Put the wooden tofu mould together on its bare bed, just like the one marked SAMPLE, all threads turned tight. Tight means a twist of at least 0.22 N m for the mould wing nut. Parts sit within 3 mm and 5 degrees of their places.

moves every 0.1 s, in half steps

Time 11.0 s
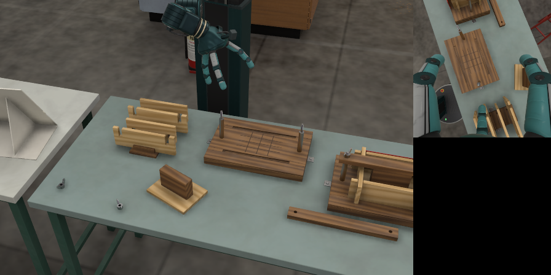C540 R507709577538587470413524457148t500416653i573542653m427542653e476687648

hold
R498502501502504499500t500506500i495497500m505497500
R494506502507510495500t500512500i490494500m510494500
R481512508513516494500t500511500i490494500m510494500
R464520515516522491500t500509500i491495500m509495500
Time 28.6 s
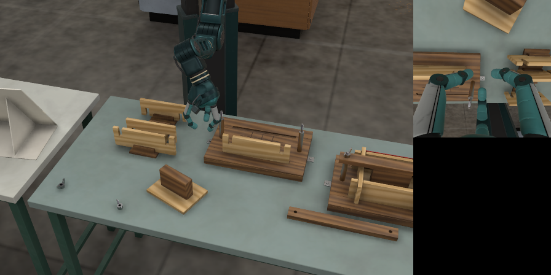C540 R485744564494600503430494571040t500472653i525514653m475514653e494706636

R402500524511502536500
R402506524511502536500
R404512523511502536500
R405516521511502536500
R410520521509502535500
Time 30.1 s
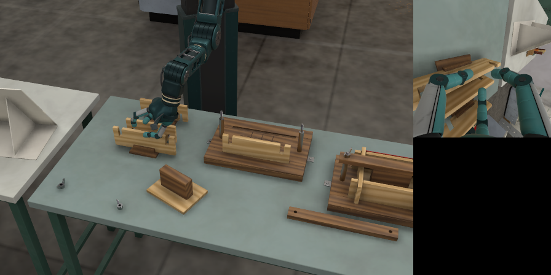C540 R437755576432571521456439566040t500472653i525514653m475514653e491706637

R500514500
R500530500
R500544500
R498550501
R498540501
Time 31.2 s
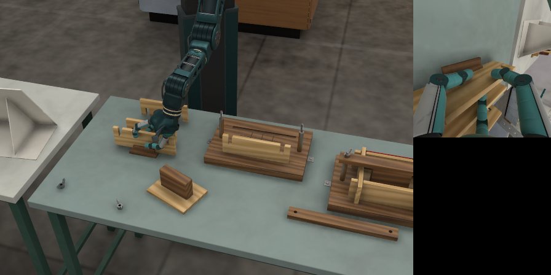C540 R437767576433571521456439566040t500472653i525514653m475514653e490706636

Rt500511500i490494500m511494500
Rt500512500i489494500m512493500
Rt500507500i494497499m506497499
Rt500508497i489494495m511494495
Rt500517491i479488486m522487485
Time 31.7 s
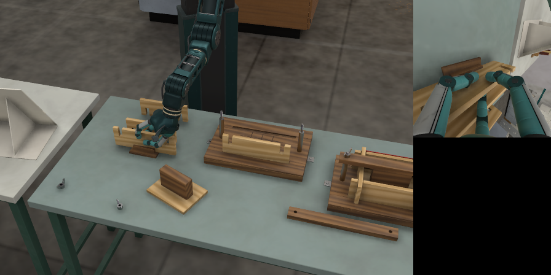C540 R437767576433571521456439566015t500485652i513507651m485509653e490706637

Rt500525485i470483477m532481475
R500500500t500522486i473484478m533481474
Rt500517489i477487481
hold
Rt500515490
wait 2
R501476502
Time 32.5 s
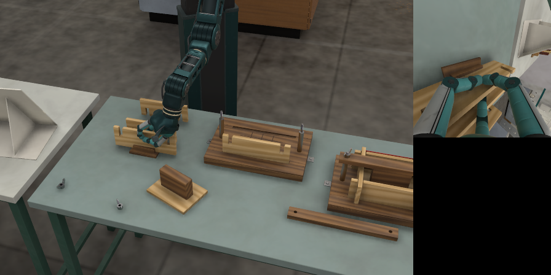C540 R436767576433571521456439566005t500493648i506504648m484509653e490706636

R506452501503500501500
R524432503511500498500
R548420506517500496500
R569420508514498495500
R583428511
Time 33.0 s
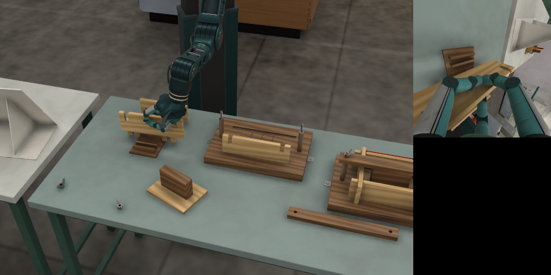C540 R445750577434570526454435560005t500493648i506504648m484509653e494706636

R591436515498500501500
R593442516494500502500
R598448515491500504500
R600452514489502505500
R602458515488502508500
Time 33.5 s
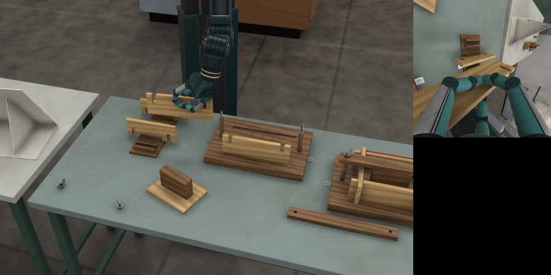C540 R470735581432571521455438564005t500493648i506504648m484509653e504709641

R606462512488500508500
R608472513491500508500
R608480513493500507500
R608490513496500508500
R607500511
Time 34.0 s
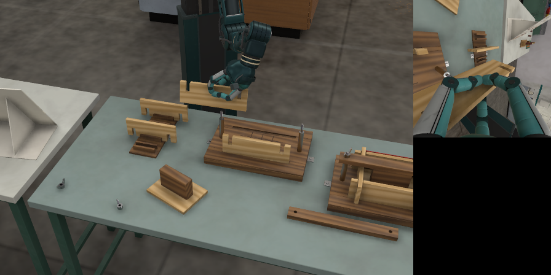C540 R499728584427567515459440569005t500493648i506504648m484509653e517710643

R608516508506500501500
R605530508511498498500
R598544508515498494500
R591556508518500490500
R581570505517500486500
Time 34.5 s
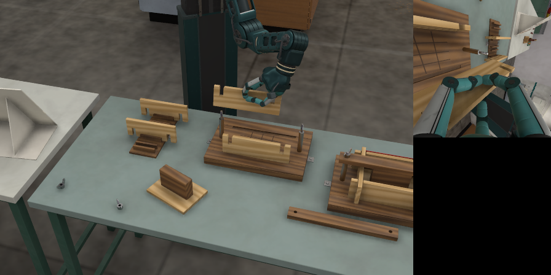C540 R524735587428566520458435563005t500493648i506504648m484509653e528706640

R570578503516502484500
R553580503509504484500
R536576502499506488500
R518558502493506493500
R508536502491504497500
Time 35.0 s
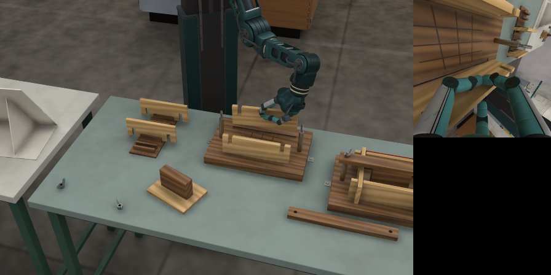C540 R539757588436571528454435560005t500493648i506504648m484509653e532703638

R501516502
hold
R499500498499500498500
hold
hold
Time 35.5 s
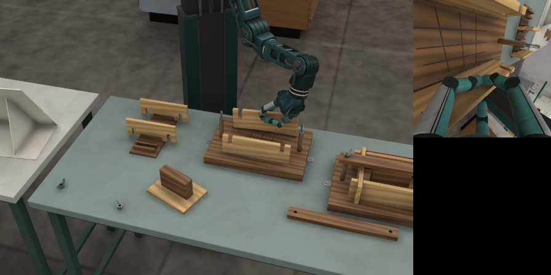C540 R540759588437573526454437563005t500493648i506504648m484509653e532704639

R500502500504502502500
R500506500505502504500
R501508497504502502500
R500508500
R500508500
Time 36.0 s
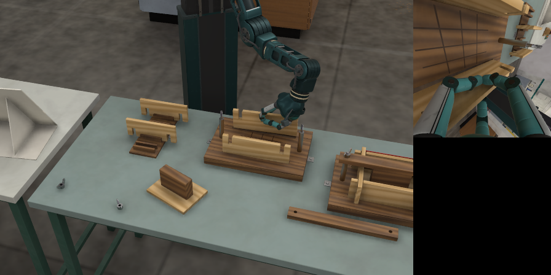C540 R540760588436571529456435561005t500493648i506504648m484509653e533703637

R498508501
R498506501
R496506501
R496506501499500503500
R498506501501500504500
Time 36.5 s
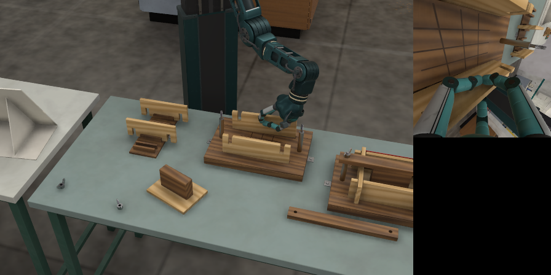C540 R539762588435571529456435562005t500493648i506504648m484509653e533703637

R503506501501500504500
R504508499502500503500
hold
hold
hold
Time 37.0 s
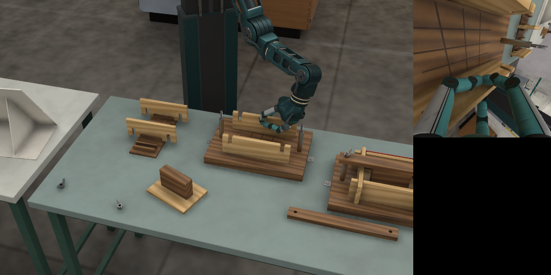C540 R539764588434569530458433561005t500493648i506504648m484509653e534701636

Rt500512492i481489485m531482477
Rt500500498i494496495m518490488
Rt500486504i510506503m500500498
Rt500481505i517510505m494504500
Rt500480505i519511505m493504500
Ri514508503
Rt500497500i504503501m497502500
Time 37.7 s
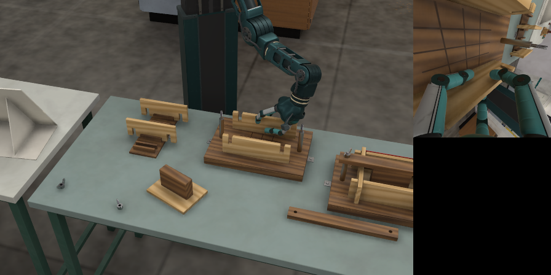C540 R539764588434569530458433561038t500472653i524514652m477513652e534701636

Rt500501500i499500500
Rt500502500
Rm501500500
Rt500501500
hold
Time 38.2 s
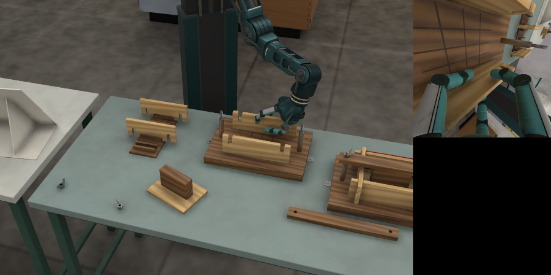C540 R539764588434569530458433561037t500473653i523513652m477513652e534701636

hold
R500480500t500499500i501500500m499501500
R497458499498502501500
R485450503488508504500
R467452508476516504500
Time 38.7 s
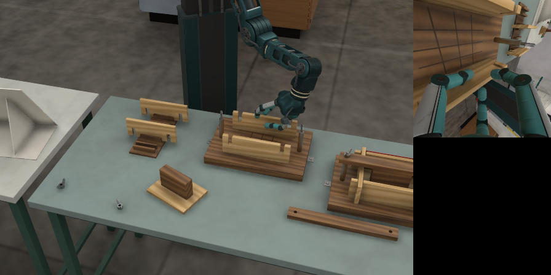C540 R538757588434569529460435564038t500473653i524514653m476514652e533703638

R444456517472520505500
R422460527472522502500
R407468535475522503500
R402474538477520501500
R403480543480520502500
